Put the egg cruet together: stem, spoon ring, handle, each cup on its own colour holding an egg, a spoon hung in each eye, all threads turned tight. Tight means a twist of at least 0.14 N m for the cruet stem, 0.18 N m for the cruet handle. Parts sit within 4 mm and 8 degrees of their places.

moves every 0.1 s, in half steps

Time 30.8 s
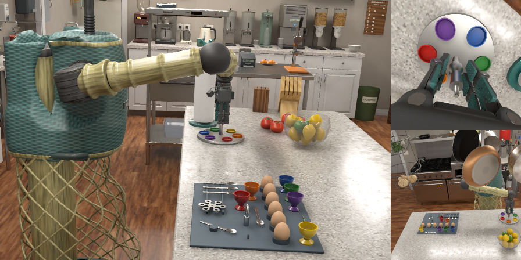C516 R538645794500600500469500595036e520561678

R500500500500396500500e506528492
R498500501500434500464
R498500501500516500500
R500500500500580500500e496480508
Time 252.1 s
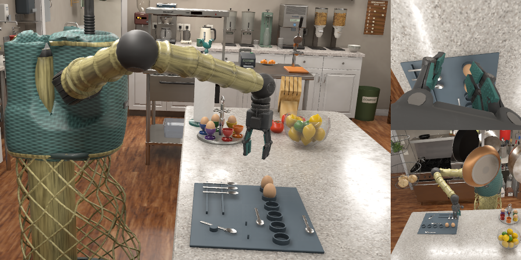C516 R561635648499600500591501458055e463546588

R529504395500496500500e480522477
R531504394497496499500e480520479
R530506401e486518484
R525510413497498499500e492518488
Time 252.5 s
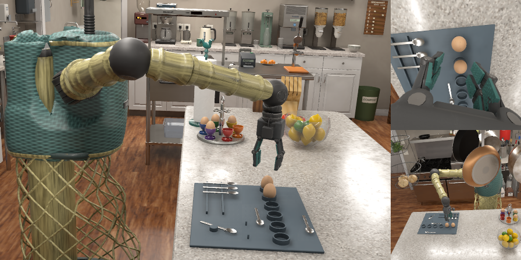C516 R567637625499600500592501460059e459551584

R517520444
R509526476
R502518495
hold
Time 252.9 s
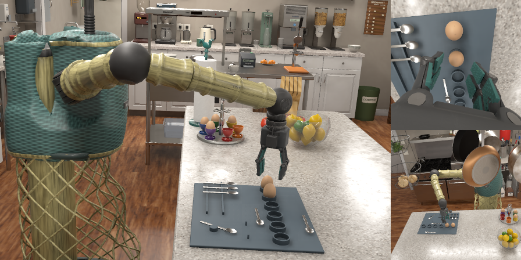C516 R569641619499600500592500461059e459553583

hold
R501498502500498500500
hold
R501500502500500500500
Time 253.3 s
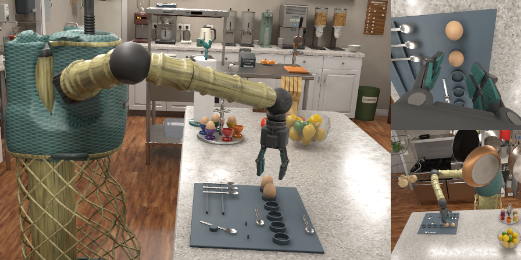C516 R569641620500600500592500461059e459553583

R499502503
R499516503
R501532502
R501550502
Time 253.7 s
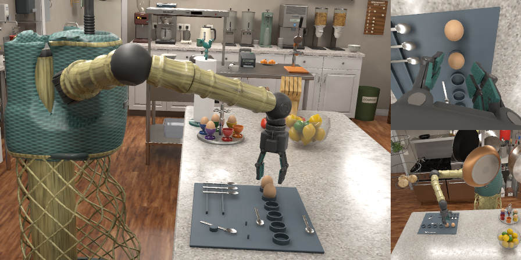C516 R569646620499600500592500461059e460554583

R501558502e510524499
R501548502e508524497
R500532500
R501512502
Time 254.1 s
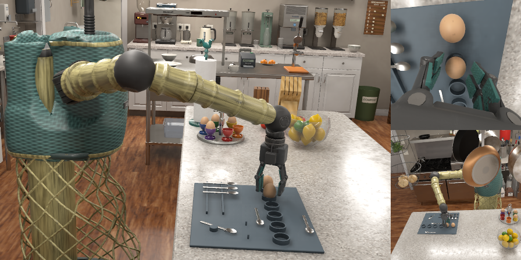C516 R569655620499600500592500461059e462559583

hold
hold
R498498501500500500480
hold
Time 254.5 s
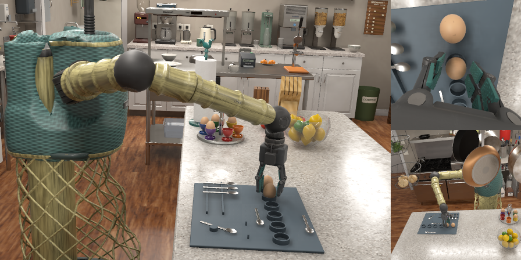C516 R569655620500600500592500461045e462559583

hold
R501500502
hold
R501500502500500500497
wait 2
R501482502
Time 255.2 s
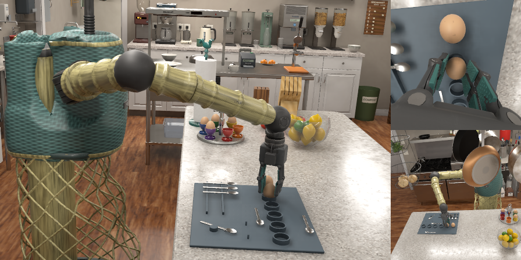C516 R569655620499600500592500461041e462559583

R499460504
R498432518e487474500
R493416536499498498500e489468504
R489430565500494500500e499468511
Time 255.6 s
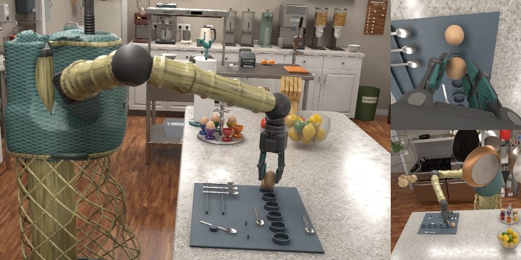C516 R568643623500600500592500461041e460554583

R485458592501492502500e513472519
R485482604501492502500e526478525
R484490609500490500500e529480528
R483494610500490500500e532478531
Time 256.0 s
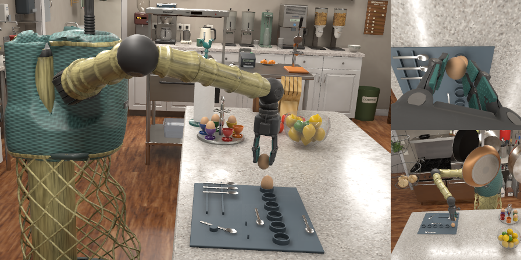C516 R565637645500600500595500468040e464548588

R482494608500492500500e534480533
R483496610500492500500e535482534
R483496610503490501500e539484540
R483496610503490501500e540482543
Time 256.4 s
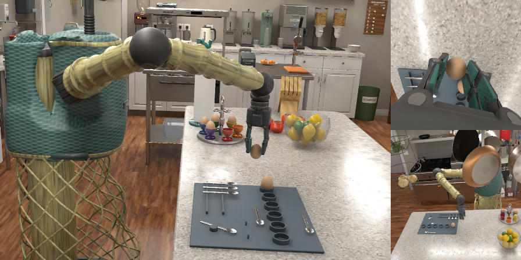C516 R561636668500600500597500474040e472544597

R482494608500492500500e541482545
R480494608500492500500e542484549
R482494608502492499500e542484553
R482496608503490501500e543484557
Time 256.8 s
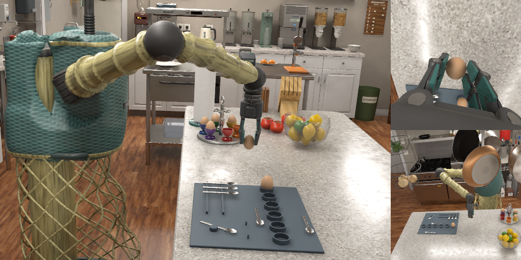C516 R557635692500600499598500480040e481540607

R483494610503490501500e546488560
R484494609500492500500e545486565
R484496607500492500500e542486568
R483494610502490499500e541488570
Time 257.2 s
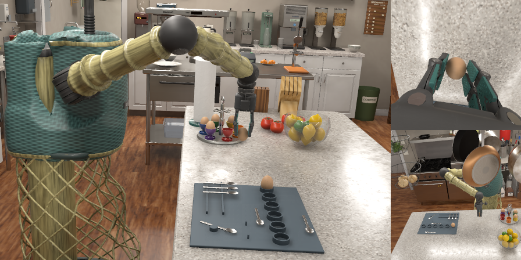C516 R554634715500600499599500487040e491536622

R482494608502490499500e540492569
R482494608502492499500e540492575
R484496607500492500500e537494578
R484496607500490500500e536496581
